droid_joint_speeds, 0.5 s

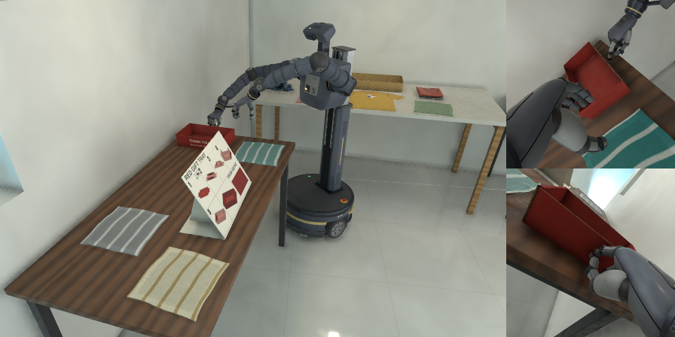R joints 68 57 -90 78 132 -18 -58, 648 -277 792, 29 24 -93, 72 59 37, 0, tips 33 78 94, 29 109 121, 5 40 64, -10 38 58, -22 37 55. L joints 126 16 -136 87 -41 27 167, 595 13 973, 0 0 -100, -60 80 0, 62, tips 15 -8 125, 21 -85 126, 4 -86 125, -13 -86 121, -28 -88 109. Torso joints 619. Base. Camera 1477 1629 1703, -43 -75 -50, -86 51 -1

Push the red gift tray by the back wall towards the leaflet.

[0.07, 0.02, -0.07, 0.07, -0.07, 0.03, 0.12, 1.00, 0.000, 0.000, 0.000, 0.000, 0.000, 0.000, 0.000, 0.000, 0.000, 0.000, 0.000, 0.000, 0.000, 0.000, 0.000, 0.00, 0.00, 0.00, 0.00, 0.00, 0.00, 0.00, 0.35, 0.000, 0.000, 0.000, 0.000, 0.000, 0.000, 0.000, 0.000, 0.000, 0.000, 0.000, 0.000, 0.000, 0.000, 0.000, 0.000, 0.000, 0.000, 0.000]
